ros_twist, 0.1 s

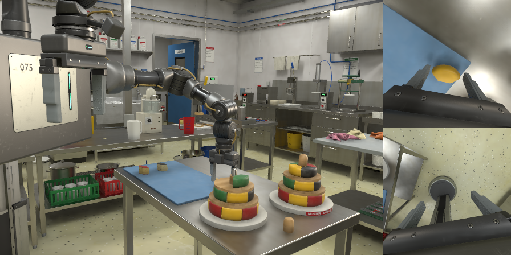R 347 -171 382, 0 0 -100, 0 -100 0, 110. L 468 561 40, 0 0 -100, 94 -33 0, 79. Base. Camera 680 -618 439, -28 95 -15, 96 29 2

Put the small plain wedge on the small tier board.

right_twist: {linear: {x: 0.000, y: 0.000, z: 0.000}, angular: {x: 0.00, y: 0.00, z: 0.00}}
right_gripper: {position: 0.110}
left_twist: {linear: {x: -0.002, y: 0.000, z: -0.006}, angular: {x: 0.00, y: 0.00, z: 0.00}}
left_gripper: {position: 0.060}
cmd_vel: {linear: {x: 0.000, y: 0.000}, angular: {z: 0.00}}
